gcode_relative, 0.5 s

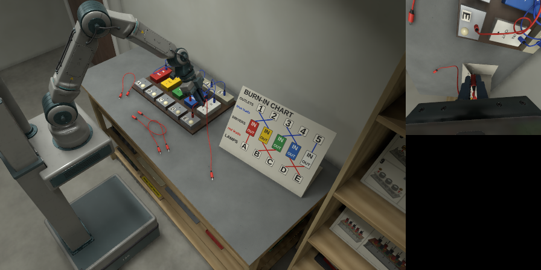R 557 -262 187, 17 -45 -88, 94 35 0, 11. Base. Camera -138 -1042 1164, 44 49 -75, 74 -67 -1

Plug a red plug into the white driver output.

G91 G1 X52.4 Y68.9 Z-64.0 A-12.5 B-5.3 C11.6 S0.4
